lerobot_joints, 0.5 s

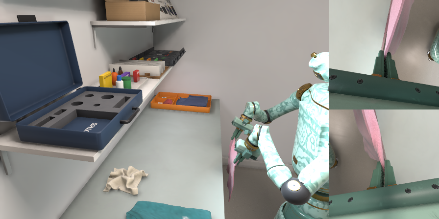R joints 40 33 -40 128 81 -125 9, 453 -140 926, 41 18 -89, 91 0 42, 4. L joints 58 34 -63 124 81 -114 18, 453 91 921, 39 -18 -90, -92 1 -40, 3. Torso joints 315. Base. Camera 611 1116 1606, 19 -91 -38, -98 -20 0
{"right_j1.pos": 39.8, "right_j2.pos": 32.6, "right_j3.pos": -40.1, "right_j4.pos": 128.4, "right_j5.pos": 81.3, "right_j6.pos": -125.1, "right_j7.pos": 9.1, "right_grip.pos": 4, "left_j1.pos": 57.6, "left_j2.pos": 33.6, "left_j3.pos": -62.5, "left_j4.pos": 124.1, "left_j5.pos": 80.6, "left_j6.pos": -114.1, "left_j7.pos": 18.4, "left_grip.pos": 3, "t1.pos": 315.1, "forward.pos": 0.0, "left.pos": 0.0, "turn_left.pos": 0.0}

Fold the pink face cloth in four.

{"right_j1.pos": 38.3, "right_j2.pos": 32.2, "right_j3.pos": -39.8, "right_j4.pos": 126.3, "right_j5.pos": 78.4, "right_j6.pos": -122.2, "right_j7.pos": 5.7, "right_grip.pos": 3, "left_j1.pos": 56.0, "left_j2.pos": 33.5, "left_j3.pos": -62.5, "left_j4.pos": 122.3, "left_j5.pos": 78.3, "left_j6.pos": -111.7, "left_j7.pos": 15.7, "left_grip.pos": 3, "t1.pos": 315.1, "forward.pos": -0.2, "left.pos": 0.0, "turn_left.pos": 0.0}
